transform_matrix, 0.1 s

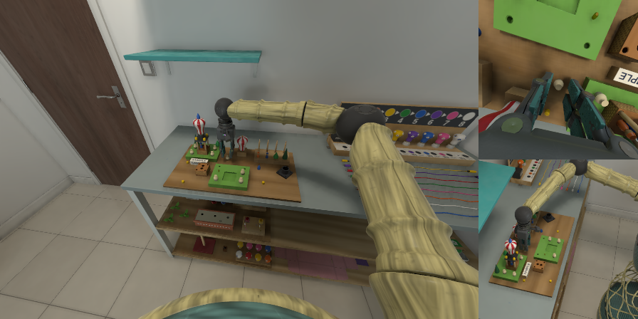R 816 71 61, 0 -1 -100, 13 99 -1, 31. Camera 136 1 554, 78 1 -62, 1 -100 0
matrix: -0.992 0.129 -0.004 0.816 0.129 0.992 -0.006 0.071 0.004 -0.007 -1.000 0.061; gripper: 0.031

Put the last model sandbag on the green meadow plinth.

matrix: -0.992 0.128 -0.006 0.815 0.128 0.992 -0.006 0.071 0.005 -0.007 -1.000 0.041
